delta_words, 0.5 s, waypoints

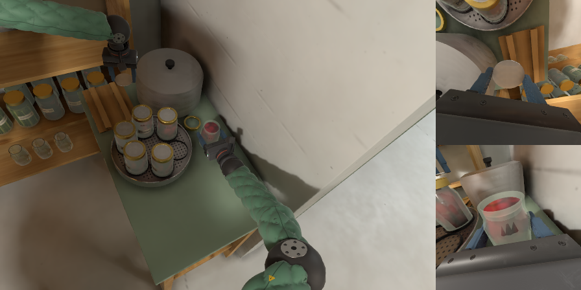R 113 930 655, -44 16 88, 89 -1 45, 77. L -229 804 779, 0 100 0, -100 0 -6, 64. Base. Camera 1811, 14 83 54, 99 -16 0

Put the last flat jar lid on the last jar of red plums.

R left 1 tipaway 0 close 10 L right 176 up 3 near 66 ccw 1 close 10
